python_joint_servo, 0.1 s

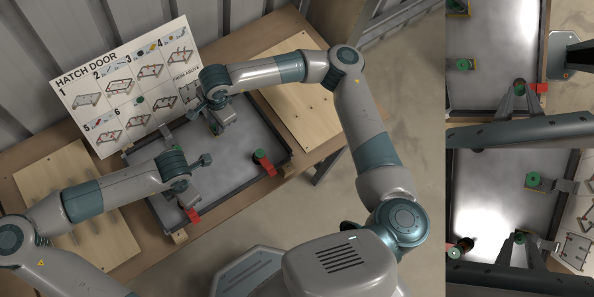R joints 83 28 -79 105 -94 99 162, 579 -101 75, 0 0 -100, 100 6 0, 27. L joints 98 32 -95 131 -86 85 -162, 434 99 90, 0 0 -100, -99 -16 0, 27. Torso joints 671. Base. Camera 138 155 1169, 31 -20 -93, -53 -85 0
right.servo_j([1.446, 0.497, -1.375, 1.834, -1.647, 1.727, 2.829])
right.gripper.move(0.027)
left.servo_j([1.708, 0.551, -1.656, 2.287, -1.496, 1.486, -2.828])
left.gripper.move(0.027)
torso.move(0.671)
base.move(0.000, 0.000, 0.000)

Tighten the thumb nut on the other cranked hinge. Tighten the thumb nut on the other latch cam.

right.servo_j([1.445, 0.495, -1.372, 1.832, -1.647, 1.730, 2.898])
right.gripper.move(0.001)
left.servo_j([1.706, 0.550, -1.651, 2.286, -1.494, 1.490, -2.898])
left.gripper.move(0.001)
